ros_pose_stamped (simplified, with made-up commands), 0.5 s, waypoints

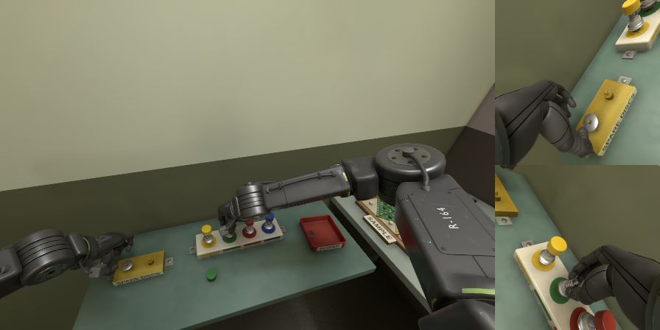R 519 -70 830, 0 0 -100, 93 38 0, 10, tips 13 26 105, 20 49 106, 5 48 106, -8 34 56, -18 33 51. L 504 217 817, 0 0 -100, -92 40 0, 23, tips 13 -14 90, 14 -64 92, 5 -37 62, -8 -34 55, -18 -33 50. Base. Camera 139 -23 1318, 80 -22 -56, -27 -96 0
right_pose: {position: {x: 0.5189, y: -0.0700, z: 0.8296}, orientation: {x: -0.557, y: -0.830, z: 0.000, w: 0.002}}
right_gripper: {position: 0.0098}
right_thumb: {thumb_x: 0.0130, thumb_y: 0.0263, thumb_z: 0.1047}
right_index: {index_x: 0.0199, index_y: 0.0490, index_z: 0.1055}
right_middle: {middle_x: 0.0052, middle_y: 0.0484, middle_z: 0.1055}
right_ring: {ring_x: -0.0084, ring_y: 0.0337, ring_z: 0.0558}
right_little: {little_x: -0.0181, little_y: 0.0329, little_z: 0.0505}
left_pose: {position: {x: 0.5039, y: 0.2175, z: 0.8171}, orientation: {x: 0.548, y: -0.836, z: 0.001, w: 0.001}}
left_gripper: {position: 0.0233}
left_thumb: {thumb_x: 0.0130, thumb_y: -0.0144, thumb_z: 0.0903}
left_index: {index_x: 0.0135, index_y: -0.0639, index_z: 0.0919}
left_middle: {middle_x: 0.0051, middle_y: -0.0366, middle_z: 0.0622}
left_ring: {ring_x: -0.0081, ring_y: -0.0341, ring_z: 0.0553}
left_little: {little_x: -0.0182, little_y: -0.0332, little_z: 0.0499}
base: {forward: 0.0000, left: 0.0000, turn_left: 0.000}

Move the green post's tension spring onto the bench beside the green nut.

right_pose: {position: {x: 0.5189, y: -0.0700, z: 0.8294}, orientation: {x: -0.553, y: -0.833, z: 0.000, w: 0.002}}
right_gripper: {position: 0.0000}
right_thumb: {thumb_x: 0.0129, thumb_y: 0.0320, thumb_z: 0.1033}
right_index: {index_x: 0.0199, index_y: 0.0480, index_z: 0.1045}
right_middle: {middle_x: 0.0051, middle_y: 0.0451, middle_z: 0.1042}
right_ring: {ring_x: -0.0084, ring_y: 0.0337, ring_z: 0.0523}
right_little: {little_x: -0.0172, little_y: 0.0330, little_z: 0.0476}
left_pose: {position: {x: 0.5042, y: 0.2180, z: 0.8168}, orientation: {x: 0.549, y: -0.836, z: -0.001, w: 0.000}}
left_gripper: {position: 0.0238}
left_thumb: {thumb_x: 0.0129, thumb_y: -0.0138, thumb_z: 0.0908}
left_middle: {middle_x: 0.0051, middle_y: -0.0367, middle_z: 0.0617}
left_ring: {ring_x: -0.0081, ring_y: -0.0341, ring_z: 0.0554}
left_little: {little_x: -0.0181, little_y: -0.0332, little_z: 0.0499}
base: {forward: 0.0001, left: 0.0000, turn_left: 0.000}
